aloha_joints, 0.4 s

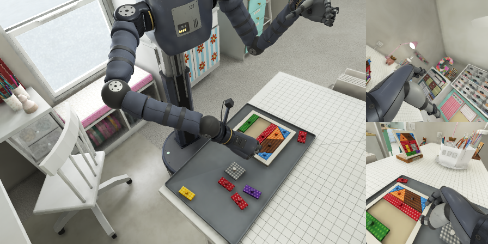R joints 73 36 -98 81 95 -25 24, 600 -51 68, -19 46 -87, 92 39 0, 16, tips 15 25 124, 15 69 126, 6 44 74, -10 40 66, -21 39 60. L joints 17 21 18 127 74 -54 53, 510 222 433, 31 -95 5, -91 -31 -29, 96, tips 15 12 123, 21 -106 124, 4 -106 125, -13 -107 122, -28 -104 102. Torso joints 847. Camera 957 -444 794, -63 26 -74, 51 85 -14
[0.295, 0.366, 0.317, 2.209, 1.298, -0.935, 0.925, 1.00, 0.015, 0.012, 0.123, 0.021, -0.106, 0.124, 0.004, -0.106, 0.125, -0.013, -0.107, 0.122, -0.028, -0.104, 0.102, 1.281, 0.632, -1.715, 1.412, 1.656, -0.433, 0.410, 0.17, 0.015, 0.025, 0.124, 0.015, 0.069, 0.126, 0.006, 0.044, 0.074, -0.010, 0.040, 0.066, -0.021, 0.039, 0.060, 0.847]

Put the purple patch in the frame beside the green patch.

[0.296, 0.367, 0.317, 2.209, 1.298, -0.935, 0.925, 1.00, 0.015, 0.012, 0.123, 0.021, -0.106, 0.124, 0.004, -0.106, 0.125, -0.013, -0.107, 0.122, -0.028, -0.104, 0.102, 1.259, 0.632, -1.681, 1.207, 1.725, -0.372, 0.494, 0.17, 0.015, 0.024, 0.124, 0.015, 0.069, 0.126, 0.006, 0.044, 0.075, -0.010, 0.040, 0.066, -0.021, 0.039, 0.060, 0.847]
